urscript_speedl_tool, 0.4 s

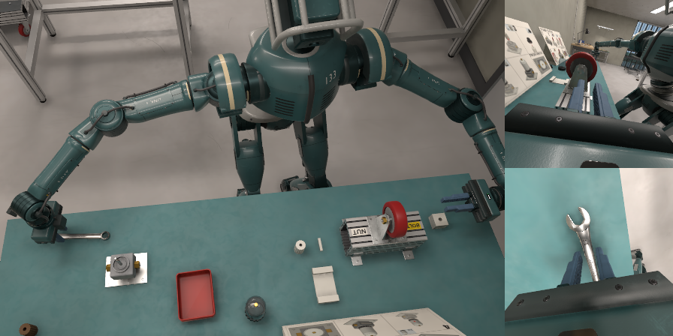R -548 1175 402, 0 100 0, -1 0 100, 26. L 558 1026 443, -99 -3 -13, -13 2 99, 17. Base. Camera 1204, 2 88 47, 100 -2 0

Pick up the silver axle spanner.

speedl(in_tool([-0.002, -0.001, 0.023, 0.00, 0.00, 0.00]), a=5) # right
rq_move(196) # right
speedl(in_tool([0.000, 0.000, 0.000, 0.00, 0.00, 0.00]), a=5) # left
rq_move(215) # left
set_base([0.000, 0.000, 0.000])
